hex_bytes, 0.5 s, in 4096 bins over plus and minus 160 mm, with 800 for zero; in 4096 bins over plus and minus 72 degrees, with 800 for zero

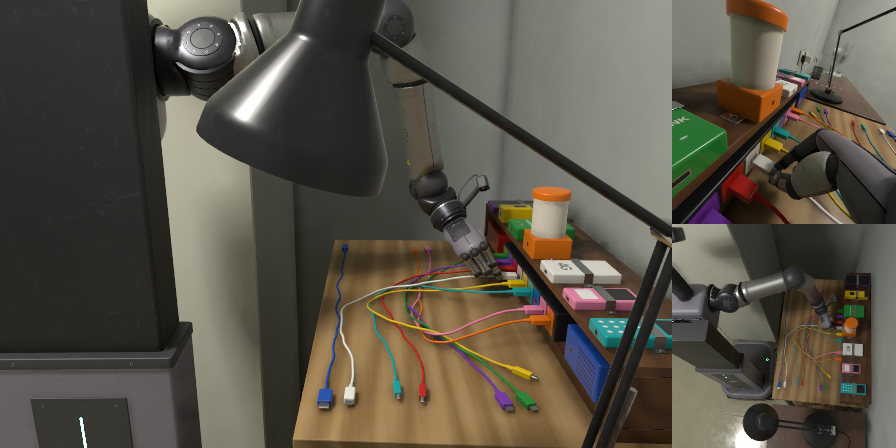R 273 349 895, 58 81 -4, -7 0 -100, 0, tips 11 34 104, 13 46 106, 6 37 56, -9 34 51. Base. Camera 392, 0 28 96, 100 1 0

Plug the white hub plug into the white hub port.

7A584D7C87FD7FD803FFF8008008008008008008008017DF8008077E7800800800
